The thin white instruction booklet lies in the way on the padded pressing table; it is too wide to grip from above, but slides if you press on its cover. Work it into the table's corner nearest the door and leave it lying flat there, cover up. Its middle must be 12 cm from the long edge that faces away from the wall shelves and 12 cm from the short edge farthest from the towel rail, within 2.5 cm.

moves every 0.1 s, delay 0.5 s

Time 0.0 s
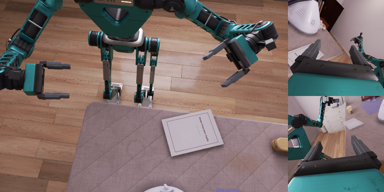C567 R439663334597523508504516401094e372691389 L557645332420513441442459570094e594693413

hold
L501502498501499499500
L502504494503496497500
L503509488506493495500
L503513484509490492500
L505517481510488491500
L506520480510488490500
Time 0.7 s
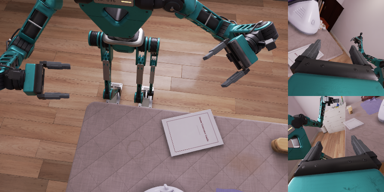C567 R439663334597522508504516401094e372691389 L557645331420513441442459570094e594693413

L506522480511488490500
L506523480511488490500
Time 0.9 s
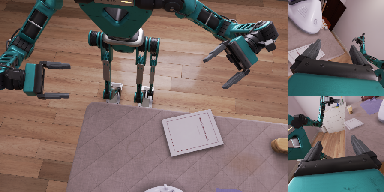C567 R439663334597523508504516401094e372691389 L558646330423517439438459567094e595692413

L506526481511487490500
L506528481510487490500
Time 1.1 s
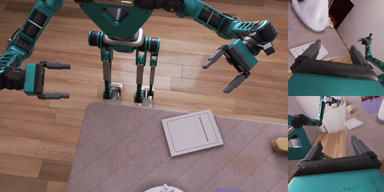C567 R439663334597523508504516401094e372691389 L558650326430527434430459558094e597689413

L506530482510488491500
L507531483510488491500
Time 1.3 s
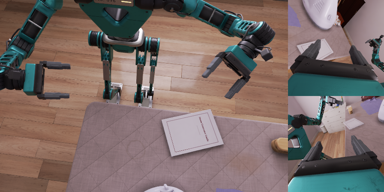C567 R439663334597523508504516401094e372691389 L560655321438537431422460548094e599685414

L507533484511488490500
L506535485511488490500
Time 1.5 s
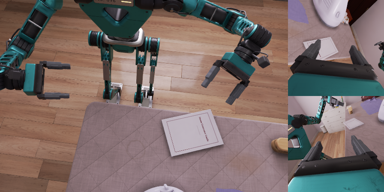C567 R439663334597523508504516401094e372691389 L561660317448547429415463538094e601679413

L506537487510487490500
L506538488510488491500
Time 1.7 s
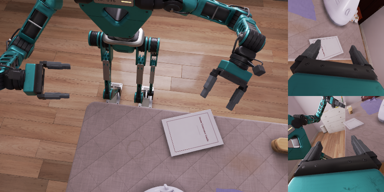C567 R439663334597523508504516401094e372691389 L562666313459556428409467526094e603674412

L504535490509490492500
L504531493508491493500
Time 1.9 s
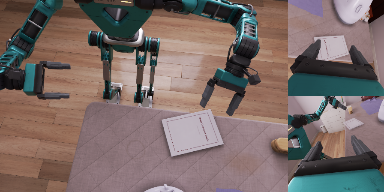C567 R439663334597523508504516401094e372691389 L564673309469565430405472516094e605669411

L503524495506493495500e491474478
L502517497504495496500e493485484
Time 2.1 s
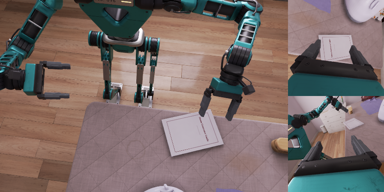C567 R439663334597523508504516401094e372691389 L565681305481572433402479504094e606660408

L500509499
L500503499
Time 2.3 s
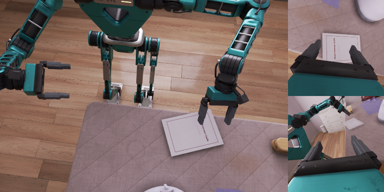C567 R439663334597523508504516401094e372691389 L566690303492578438401485494094e606650403

hold
hold
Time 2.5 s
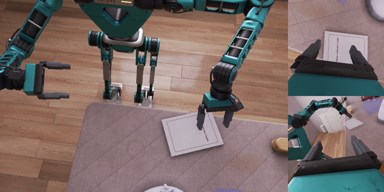C567 R439663334597523508504516401094e372691389 L567696301500581442401491488094e604640398

hold
R500501500 L500499501
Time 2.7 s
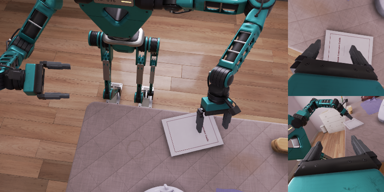C567 R439663334597523508504516401094e372691389 L567699301504583444401494484094e602637394

R500503500e500504500 Le500502501
R500507500e500507500 Le500505501
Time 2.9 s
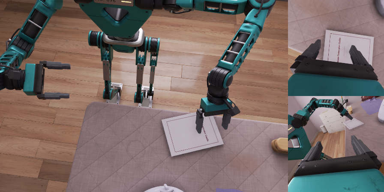C567 R439663334597523508504516401094e372691389 L567700301504583444401494484094e602636393

R500510500e500510500 Le500509501
R500512500e500513500 Le500512502
R500515500e500516499 L500499500e500514502
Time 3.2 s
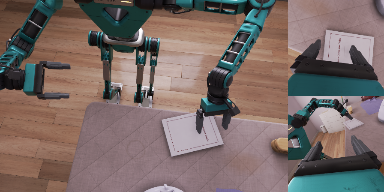C567 R439663334597523508504516401094e372691389 L567700301504583444401494484094e602636393

R500517500e500517499 Le500515502
R500518500e500519500 Le500516502
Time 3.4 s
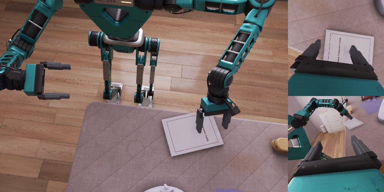C567 R439664334597523508504516401094e372692389 L567700301504583444401494484094e602636393

R500520500e500520500 Le500516501
R500521500e500520500 Le499516501
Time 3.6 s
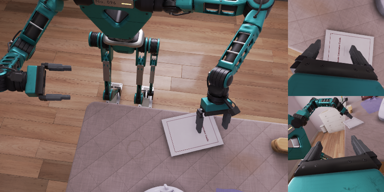C567 R439667334597522508505516401094e372694389 L567700301504583444401494484094e602638394

R500520500e500520500 Le499515500
R500519500e500519500 Le499514500
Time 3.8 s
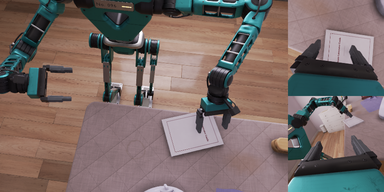C567 R439670334597523508505516401094e372697389 L567699301504583444401494484094e602641394

R500519500e500519500 Le499513500
R500517500e500518499 Le498513500
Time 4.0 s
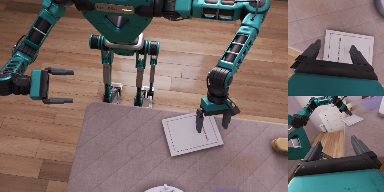C567 R439674334597522508504516401094e372701389 L567699301504583444401494484094e602645395

R500514500e500515499 Le498511499
R500512500e500512500 Le499508499
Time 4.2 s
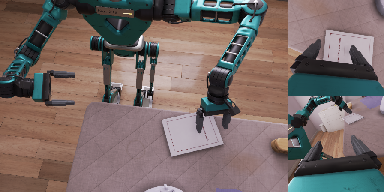C567 R439679334597522508505516401094e372706389 L567699301504583444401494484094e602648395

R500509500e500509500 L500501500e499506499
R500506500e500506500 Le499504499
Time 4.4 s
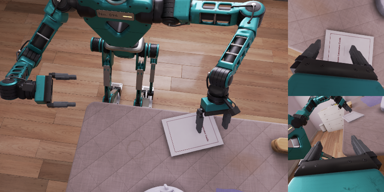C567 R439683334597522508505516401094e372710389 L567699301504583444401494485094e602652396

hold
R500501500
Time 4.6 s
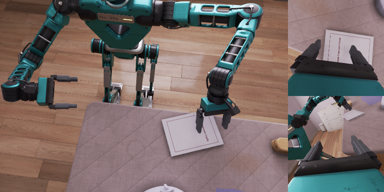C567 R439687334597522508504516401094e372714389 L567699301504583444401494484094e602655396

hold
hold
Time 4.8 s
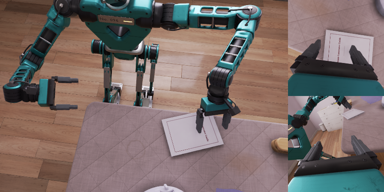C567 R439689334597522508505516401094e372717389 L567699301504583444401494484094e601657396

hold
L499510496
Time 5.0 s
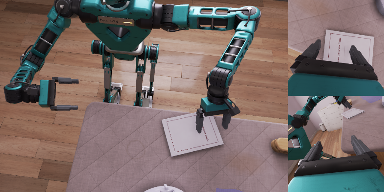C567 R439690334597522508505516401094e372718389 L567700301504583444401494484094e601658396

L499518493
L500517495501499499500
L500511499
L499506500500500500500
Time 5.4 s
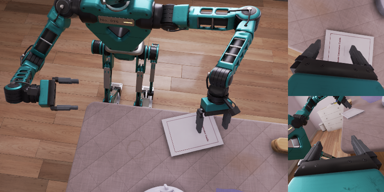C567 R439690334597522508505516401094e372718389 L567699301504583444401494484094e601658396

hold
hold
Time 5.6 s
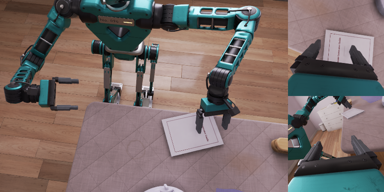C567 R439690334597523508505516401094e372719389 L567701300504583444401494485094e601657395

L493502500500502500500
L485502499500505500500
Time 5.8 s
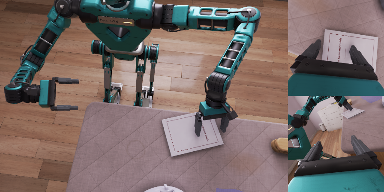C567 R439690333597523508504516401094e372719389 L567705299504583445401494484094e600657394

L474502498500507500500
L465502498500509500500
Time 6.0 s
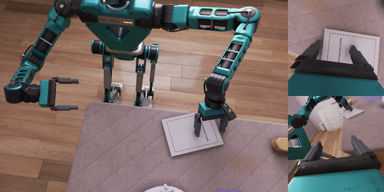C567 R439690334597522508505516401094e372719389 L567706299504583444401494484094e600657394

L461502498500510499500e489488485
L461502498500511499500
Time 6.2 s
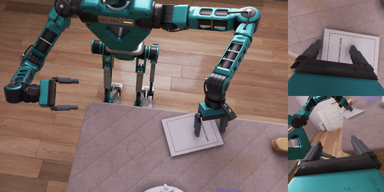C567 R439690334597523508505516401094e372719389 L567706299504583444401494484094e600657394

L461502498500510500500
L461502497499509500500
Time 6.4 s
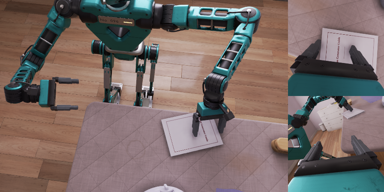C567 R439690334597523508505516401094e372719389 L564706299502583444401494487094e600656393

L461502497499509500500
L462502498499508500500
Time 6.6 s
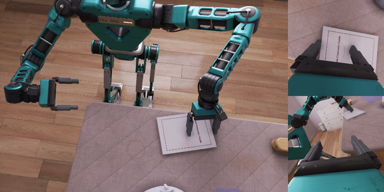C567 R439690334597523508504516401094e372719389 L557706298499582443400494493094e598653391

L461502499499507500500
L461502499499506500500
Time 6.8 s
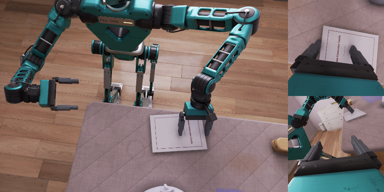C567 R439690334597523508504516401094e372719389 L549706298495582443400494501094e595651387

L461502498498506500500
L462502498498505500500
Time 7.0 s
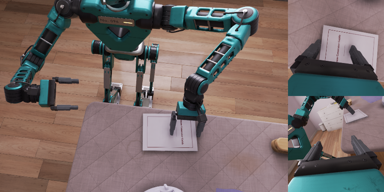C567 R439690334597523508504516401094e372719389 L540706298491582443400494508094e592648384

L463502499499503500500e478493481
L462502500499502500500
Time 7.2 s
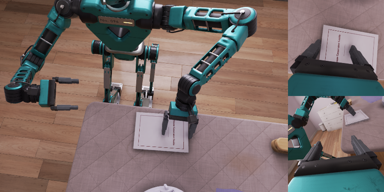C567 R439690334597523508504516401094e372719389 L532706297488581443401494514094e588645380

L462502499e475495481
L462502500499501500500e477502480
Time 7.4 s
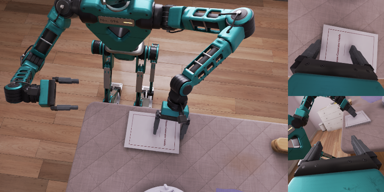C567 R439690334597523508504516401094e372719389 L522706297484581443402494519094e582641375

L462502500e476502481
L463502500499500500500e474501482
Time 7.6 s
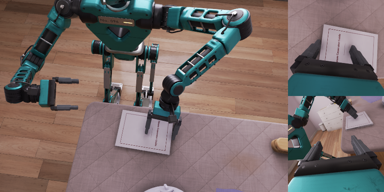C567 R439690334597523508504516401094e372719389 L516706297482580442403494522094e579640373

L466502500e481511481
L471502500e490525479
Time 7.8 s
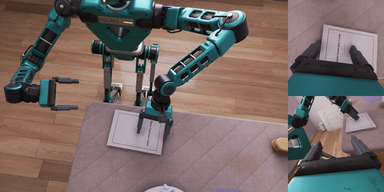C567 R439690334597523508504516401094e372719389 L508706297482579442403494523094e575638370

L479502499e494528481
L486502499e497523486
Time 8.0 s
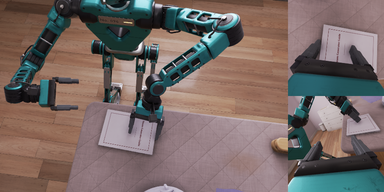C567 R439690334597523508504516401094e372719389 L500706297481579441403494523094e570638366

L493502499e499513493
L497502499e499505497
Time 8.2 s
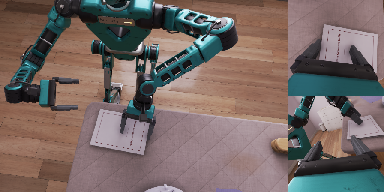C567 R439690334597523508504516401094e372719389 L492706298481579441403494523094e564638362

hold
hold
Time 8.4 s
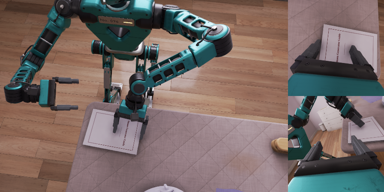C567 R439690334597523508504516401094e372719389 L485706298481578441403494523094e561646356

L503494499
L506486501
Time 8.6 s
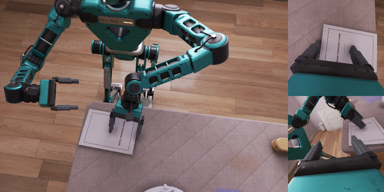C567 R439690334597523508504516401094e372719389 L483706298481578441403494523094e561648355

L510474505
L514466511
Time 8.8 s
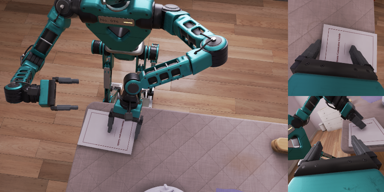C567 R439690334597523508504516401094e372719389 L482706298481578441403494524094e561649354

L516463518e519489518
L517463525e521490520
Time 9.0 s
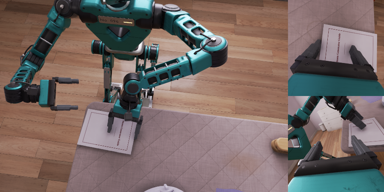C567 R439690334597523508504516401094e372719389 L482706298481578441403494524094e561649354

L518466531e521490522
L517469533
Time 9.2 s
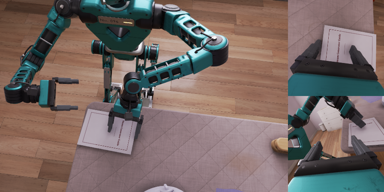C567 R439691333597522508504516401094e372719389 L483703298481578441403494524094e562648355

L514478528
L510487521
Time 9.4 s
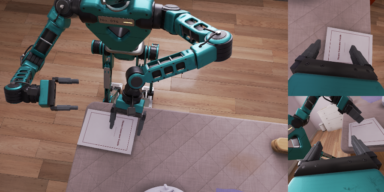C567 R439690334597522508505516401094e372719389 L486696301481578441403494524094e565645358

L505494511
hold
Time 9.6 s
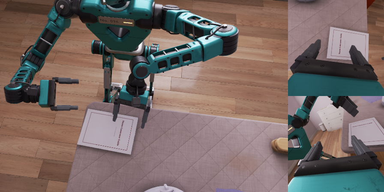C567 R439690333597522508505516401094e372719389 L490688306481578441403494524094e570643362

L500500500
hold
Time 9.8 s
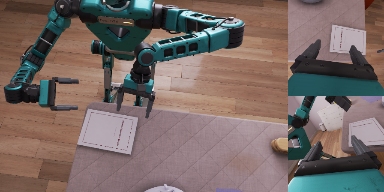C567 R439690334597522508505516401094e372719389 L493681313481578441403494524094e574641367

hold
R500500500
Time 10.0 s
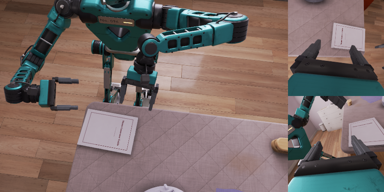C567 R439690334597522508505516401094e372719389 L496678318481578441403494524094e577640371

hold
hold
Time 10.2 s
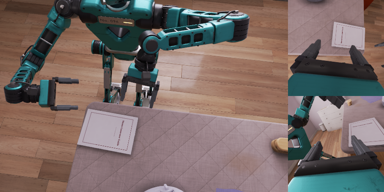C567 R439690334597522508505516401094e372719389 L496677319481578441403494524094e577639371

hold
hold
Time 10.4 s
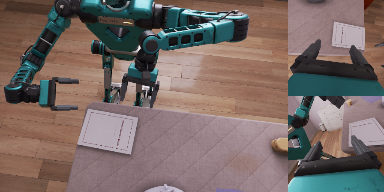C567 R439690334597522508505516401094e372719389 L496677319481578441403494524094e577639371

hold
hold
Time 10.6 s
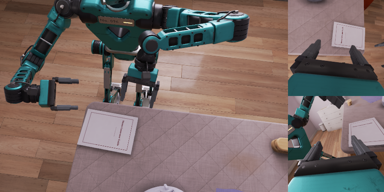C567 R439690334597522508505516401094e372719389 L496677319481578441403494524094e577639371

hold
hold
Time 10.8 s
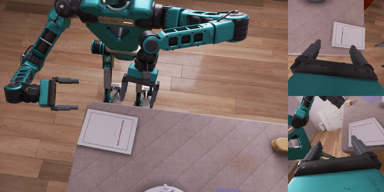C567 R439690334597523508505516401094e372719389 L496677319481578441403494524094e577639371

done
